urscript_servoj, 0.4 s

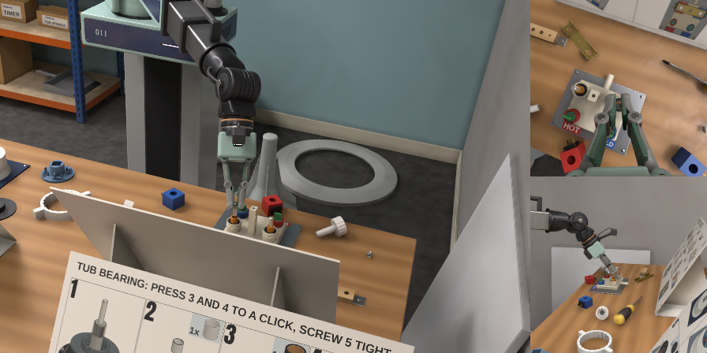R joints -44 81 78 88 -16 -50 -151, 614 476 85, 52 21 -83, 38 -93 0, 7. Torso joints 663. Base. Camera 1582 765 752, -83 -20 -51, -28 96 8
servoj([-0.7656, 1.4104, 0.078, 0.088, -0.2799, -0.8672, -2.6389])
rq_move(238)
set_torso([0.663])
set_base([0.000, 0.000, 0.0000])

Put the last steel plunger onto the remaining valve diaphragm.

servoj([-0.7656, 1.3907, 0.079, 0.089, -0.2845, -0.8487, -2.6319])
rq_move(244)
